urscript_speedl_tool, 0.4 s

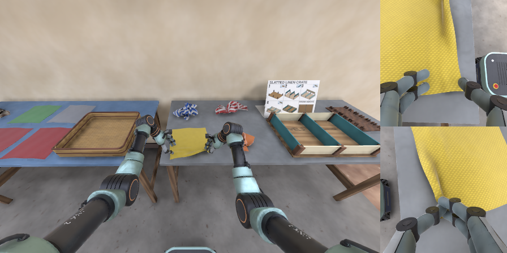R 108 621 492, -39 89 24, 10 -22 97, 0, tips 0 -3 145, 12 -1 146, -12 4 147. L -110 618 489, 50 87 0, 0 0 -100, 44, tips 0 31 145, 12 -30 146, -12 -30 146. Base. Head 0 42. Camera 671, 0 67 74, 100 0 0

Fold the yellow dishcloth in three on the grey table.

speedl(in_tool([0.001, 0.027, 0.008, 0.00, 0.00, 0.00]), a=5) # right
rq_move(255) # right
set_thumb([0.000, 0.000, 0.000]) # right
set_index([0.000, 0.000, 0.000]) # right
set_middle([0.000, 0.000, 0.000]) # right
speedl(in_tool([-0.001, -0.026, 0.000, 0.00, 0.00, 0.00]), a=5) # left
rq_move(164) # left
set_thumb([0.000, 0.000, 0.000]) # left
set_index([0.000, 0.000, 0.000]) # left
set_middle([0.000, 0.000, 0.000]) # left
set_base([-0.033, -0.002, 0.002])
set_head([0.00, 0.00])
